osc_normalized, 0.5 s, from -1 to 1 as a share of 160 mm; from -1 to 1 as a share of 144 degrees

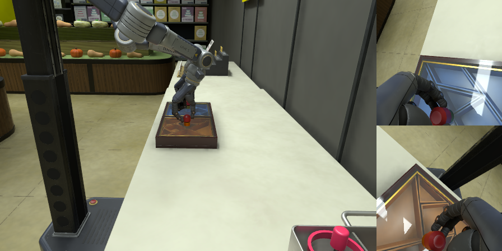R 474 -84 83, 26 2 -97, -96 -7 -26, 25, tips 15 27 124, 24 68 126, 6 67 125, -10 40 64, -21 39 57. L 475 144 83, 18 -18 -97, 70 -67 26, 23, tips 15 -28 124, 23 -65 125, 6 -68 125, -9 -40 63, -21 -39 57. Base. Camera 502 -1108 445, -2 93 -36, 100 3 1

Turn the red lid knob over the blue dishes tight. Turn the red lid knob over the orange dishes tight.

[0.006, 0.003, -0.013, -0.001, 0.000, -0.310, 0.79, 0.007, 0.026, -0.008, -0.001, -0.015, -0.002, 0.000, -0.021, -0.002, 0.001, 0.002, -0.026, -0.004, 0.004, -0.018, 0.006, -0.009, -0.013, 0.001, -0.001, -0.307, 0.83, 0.000, -0.007, -0.002, -0.002, 0.007, -0.001, -0.001, 0.006, -0.001, 0.001, 0.001, -0.025, -0.002, -0.007, -0.014, 0.000, 0.000, 0.000]
